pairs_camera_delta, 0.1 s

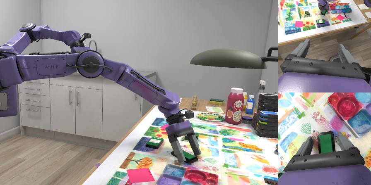R 184 230 831, 33 91 -27, -76 9 -64, 82. L -234 -121 1099, 54 77 -34, -67 15 -73, 94. Camera 395, 5 -98 -19

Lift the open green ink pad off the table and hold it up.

R: position x=+2 y=+0 z=-1 rotation rx=-0.1 ry=+0.0 rz=+0.0 grip=+1 | L: position x=+0 y=+0 z=+0
